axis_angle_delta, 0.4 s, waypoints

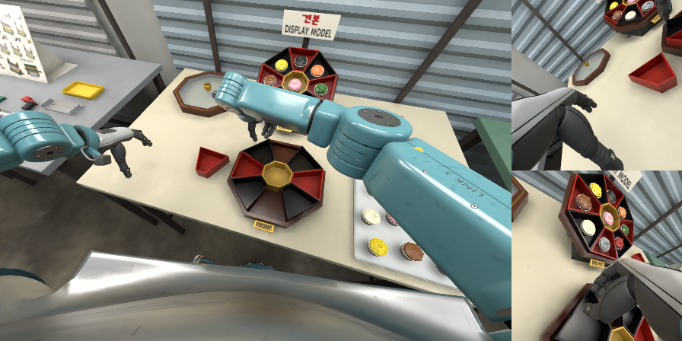R 551 38 84, -5 5 -100, 67 -74 -7, 24, tips 15 27 124, 21 66 125, 4 66 125. L 407 391 102, 0 0 -100, -100 4 0, 96, tips 15 12 123, 21 -105 124, 4 -105 125. Base. Head 6 57. Camera 127 8 528, 54 6 -84, 11 -99 0

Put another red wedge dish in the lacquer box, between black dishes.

right position: 0.0 0.0 0.0; rotation: 0.80 -0.58 0.15 0.1; gripper: 2.4; thumb: 0.0 0.0 0.0; index: 0.0 0.0 0.0; middle: 0.0 0.0 -0.1
left rotation: -0.02 0.00 -1.00 0.5; thumb: 0.0 0.0 0.0; index: 0.0 0.0 0.0; middle: 0.0 0.0 0.0
base: 1.5 -5.7 13.2
